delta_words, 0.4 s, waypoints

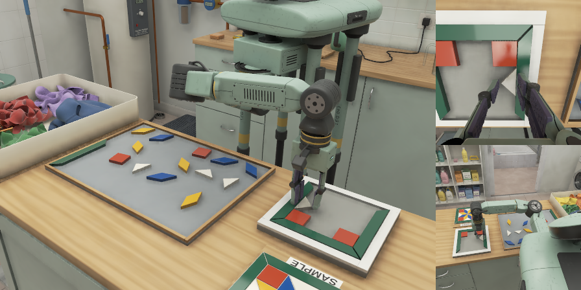R 214 532 768, 0 100 0, -80 0 60, 36. Base. Camera 576, 1 46 89, 100 -1 0

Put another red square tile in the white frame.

R left 2 up 10 away 1 B500500500
